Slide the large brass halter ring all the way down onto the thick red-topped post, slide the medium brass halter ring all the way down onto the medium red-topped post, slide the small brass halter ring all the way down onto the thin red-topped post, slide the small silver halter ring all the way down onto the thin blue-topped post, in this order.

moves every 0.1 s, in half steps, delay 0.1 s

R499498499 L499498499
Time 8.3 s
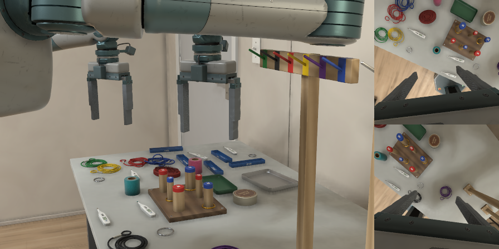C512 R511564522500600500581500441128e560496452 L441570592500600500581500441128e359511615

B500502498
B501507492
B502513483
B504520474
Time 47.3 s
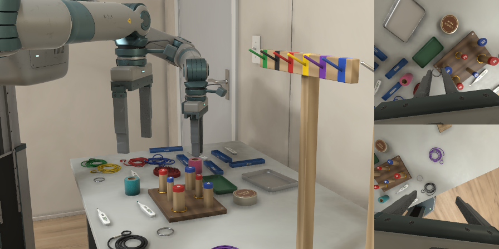C512 R471564502500600500475500403128e424496431 L501602607500600500475500403032e489527691

L425506383e534542390
L428512384e528544385
L434518394e518544391
L443522408
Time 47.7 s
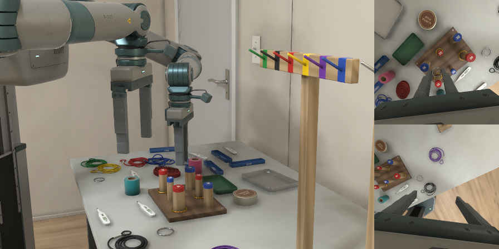C512 R471564502500600500475500403128e424496431 L491604590500600500475500403032e493533677

L456520433
L470514453
L482508475
hold
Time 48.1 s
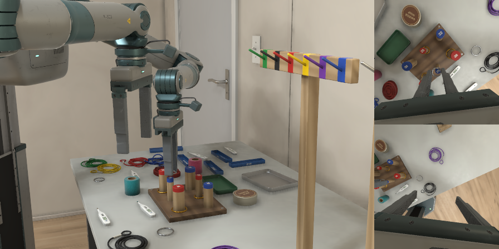C512 R470564502500600500475500403128e424496431 L484607579500600500475500403032e494539664

hold
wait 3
L499500504
L498500507
hold
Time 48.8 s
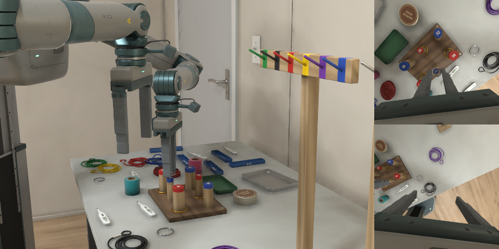C512 R470564502500600500475500403128e424496431 L484608578500600500475500403032e494539663

hold
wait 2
L501506502
L501514502
L501524502
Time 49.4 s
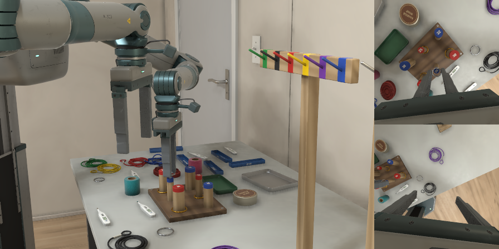C512 R470564502500600500475500403128e424496431 L484608579500600500475500403032e494540663

L498530501
L498544501
L498558501
L499570503
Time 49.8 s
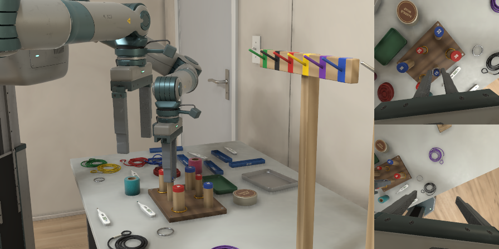C512 R470564502500600500475500403128e424496431 L484613579500600500475500403032e493542663

L499574503
L499562503
L498544501e492514496
L498524501
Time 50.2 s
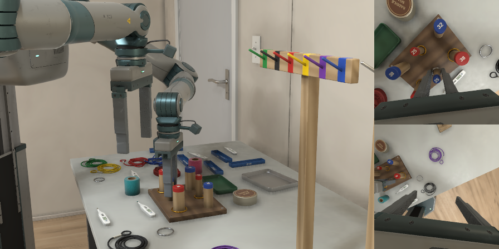C512 R470564502500600500475500403128e424496431 L484624579500600500475500403032e489547663

hold
hold
hold
hold
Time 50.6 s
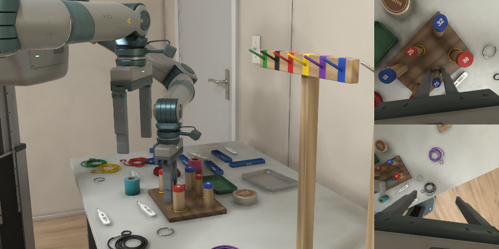C512 R470564502500600500475500403128e424496431 L484628579500600500475500403032e489548663

L499498503500500500514
hold
hold
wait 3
L498490501
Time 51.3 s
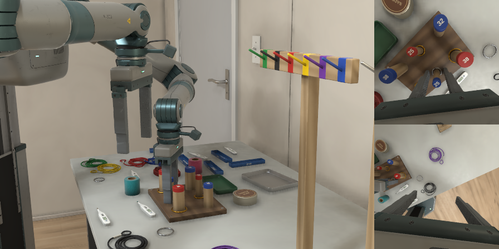C512 R470564502500600500475500403128e424496431 L484628579500600500475500403046e489548663

L498478501
L498454501
L499432503
L499412503
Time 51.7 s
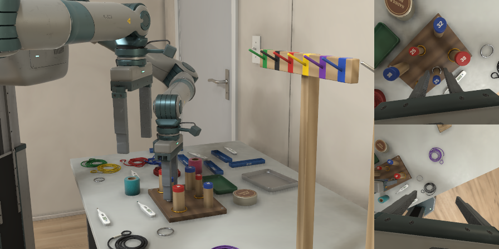C512 R471564502500600500475500403128e424496431 L484623579500600500475500403046e490547663

L499400503500500500540
L494390502500500500540
L485384501500500500540e531448493
L467386503500500500540e529450487
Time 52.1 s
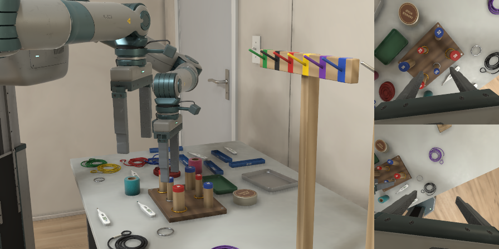C512 R470564502500600500475500403128e424496431 L484607579500600499475500403088e493541663

L448392504501500502531
L434410505e523464477
L430430506e526456471
L443452506502500499500e525458474
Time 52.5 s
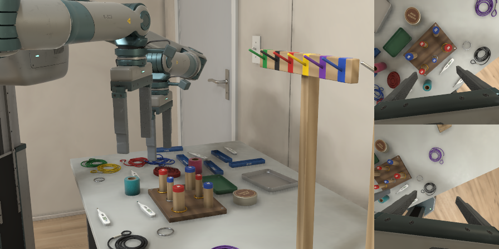C512 R470564502500600500475500403128e424496431 L476590579500600499475499403128e498534661

L457468505
L474482503
L486492503
hold
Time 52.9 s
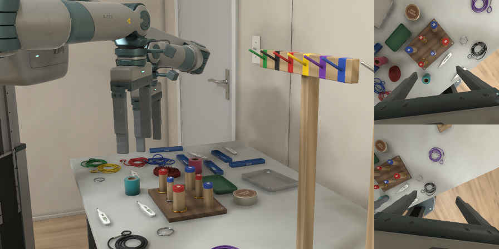C512 R470564502500600500475500403128e424496431 L469585580501600500475500403128e501528657

hold
hold
L499498503
hold
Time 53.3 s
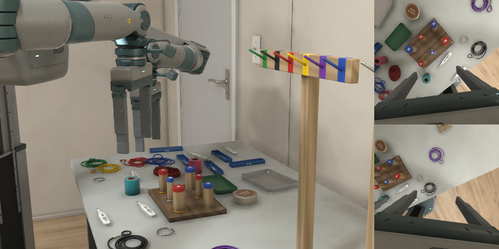C512 R470564502500600500475500403128e424496431 L469585580500600500475500403128e501528657

hold
hold
hold
hold
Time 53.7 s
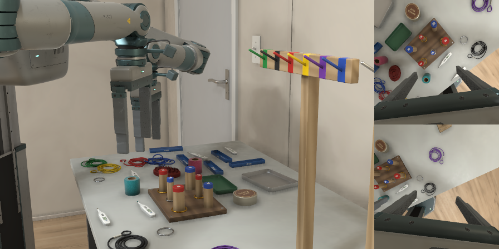C512 R470564502500600500475500403128e424496431 L469585580500600500475500403128e501528657

done
